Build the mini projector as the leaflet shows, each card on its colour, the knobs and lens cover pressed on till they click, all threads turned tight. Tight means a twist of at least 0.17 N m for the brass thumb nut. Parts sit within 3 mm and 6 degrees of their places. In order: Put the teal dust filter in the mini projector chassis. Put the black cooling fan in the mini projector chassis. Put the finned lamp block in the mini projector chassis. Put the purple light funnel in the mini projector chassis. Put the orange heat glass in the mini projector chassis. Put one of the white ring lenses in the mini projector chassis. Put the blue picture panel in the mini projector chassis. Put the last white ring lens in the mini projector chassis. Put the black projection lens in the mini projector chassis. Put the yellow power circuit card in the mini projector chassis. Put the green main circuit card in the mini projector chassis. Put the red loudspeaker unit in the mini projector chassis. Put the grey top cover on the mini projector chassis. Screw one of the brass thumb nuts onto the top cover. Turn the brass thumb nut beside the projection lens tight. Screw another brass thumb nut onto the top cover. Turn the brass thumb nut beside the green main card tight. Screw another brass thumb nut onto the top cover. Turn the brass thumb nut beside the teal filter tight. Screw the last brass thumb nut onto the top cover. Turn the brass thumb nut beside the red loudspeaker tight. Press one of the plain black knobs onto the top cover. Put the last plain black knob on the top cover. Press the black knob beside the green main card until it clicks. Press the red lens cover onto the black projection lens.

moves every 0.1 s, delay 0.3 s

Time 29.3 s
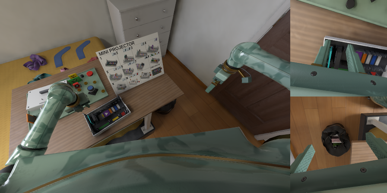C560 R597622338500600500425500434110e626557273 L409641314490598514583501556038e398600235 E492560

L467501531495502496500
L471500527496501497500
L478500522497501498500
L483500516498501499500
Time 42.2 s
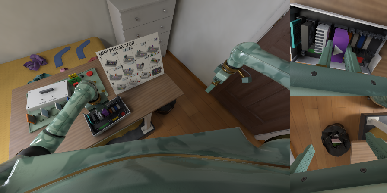C560 R597622338500600500425500434110e626557273 L436650313499600499581501558025e406601248 E492560

hold
hold
hold
L500501500500500500510
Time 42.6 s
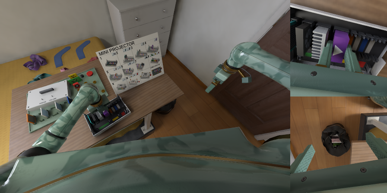C560 R597622339500600500425500434110e626557273 L436654313499600500581501558025e406601247 E492560

L500501500500500500506
hold
hold
L499492499
L499480499
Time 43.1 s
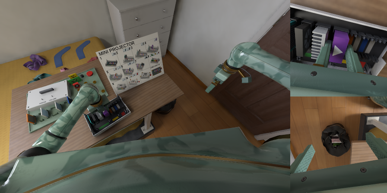C560 R597622338500600500425500434110e626557273 L436655313499600500581501558031e406601247 E492560

L490471499501500500500
L472468497502501501500e479490495
L454474495502501502500e471487486
L441486493503501502500e468485479
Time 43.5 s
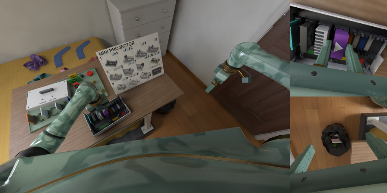C560 R597622338500600500425500434110e626557273 L435649313499600500581500558031e405601247 E492560

L434496492504501502489e468484473
L432500492504502502500e472483472
L432500493504502503500e476482475
L431500493504501503500e479482477
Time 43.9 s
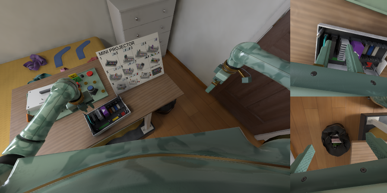C560 R597622338500600500425500434110e626557273 L415641311497600504582500557028e394596242 E492560

L432501492504501503500e481483480
L432501492504501503500e484484483
L432500493504501503500e487486486
L432500493504501503500e489487491
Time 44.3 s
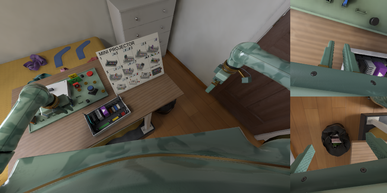C560 R597622338500600500425500434110e626557273 L386641308494599510584499555020e384589231 E492560

L432500492504501503500e491489495
L433500492504501503500e493491500
L437500493504501504500
L445501494504501503500
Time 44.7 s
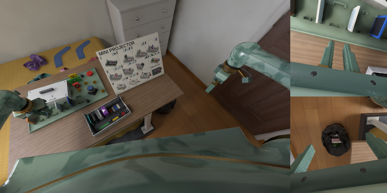C560 R597622338500600500425500434110e626557273 L358641305491598516584499553020e378582226 E492560

L455501495503501503500
L465500496502501502500
L479500498
L491500499
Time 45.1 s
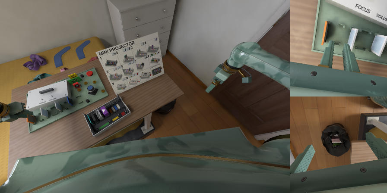C560 R597622338500600500425500434110e626557273 L332641302488597521585499552020e375578228 E492560

L499501500500500501500
hold
hold
L501513500
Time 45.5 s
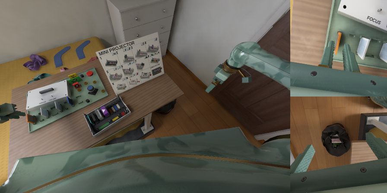C560 R597622338500600500425500434110e626557273 L324641301487596523586500551020e374577231 E492560

L501525500
L501529500
L500523500500500501500
L500513500
